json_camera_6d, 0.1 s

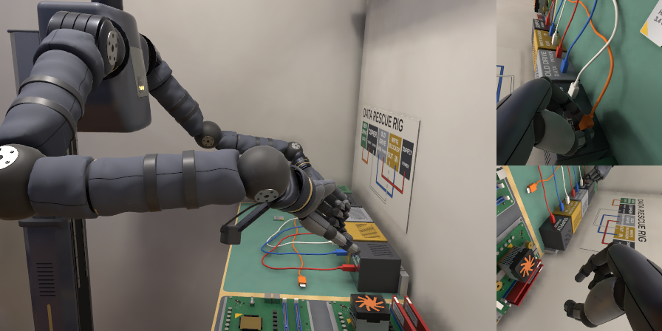R 163 123 623, 76 64 11, 5 -22 97, 16, tips 15 25 125, 15 69 126, 7 43 74, -10 40 66, -22 39 60. L 252 139 1311, 57 81 15, 6 -22 97, 6, tips 18 -33 125, 16 -61 126, 7 -45 62, -10 -43 56, -22 -42 51. Base. Camera 466, 2 -97 -22
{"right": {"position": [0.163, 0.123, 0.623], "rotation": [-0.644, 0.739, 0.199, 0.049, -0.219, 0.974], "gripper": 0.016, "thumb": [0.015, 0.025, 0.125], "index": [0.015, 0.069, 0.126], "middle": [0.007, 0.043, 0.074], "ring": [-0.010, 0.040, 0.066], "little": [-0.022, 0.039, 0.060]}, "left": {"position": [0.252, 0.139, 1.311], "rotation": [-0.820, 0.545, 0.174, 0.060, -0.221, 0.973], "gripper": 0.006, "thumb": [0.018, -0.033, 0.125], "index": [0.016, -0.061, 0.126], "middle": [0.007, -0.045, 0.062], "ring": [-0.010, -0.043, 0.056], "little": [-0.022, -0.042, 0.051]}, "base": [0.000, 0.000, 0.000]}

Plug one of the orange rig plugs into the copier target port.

{"right": {"position": [0.163, 0.123, 0.623], "rotation": [-0.644, 0.739, 0.199, 0.049, -0.220, 0.974], "gripper": 0.017, "thumb": [0.015, 0.024, 0.125], "index": [0.015, 0.069, 0.126], "middle": [0.006, 0.043, 0.073], "ring": [-0.010, 0.041, 0.065], "little": [-0.021, 0.039, 0.060]}, "left": {"position": [0.252, 0.140, 1.311], "rotation": [-0.821, 0.544, 0.174, 0.060, -0.221, 0.973], "gripper": 0.007, "thumb": [0.018, -0.031, 0.124], "index": [0.015, -0.064, 0.126], "middle": [0.007, -0.045, 0.063], "ring": [-0.011, -0.043, 0.056], "little": [-0.022, -0.042, 0.051]}, "base": [0.000, 0.000, 0.000]}
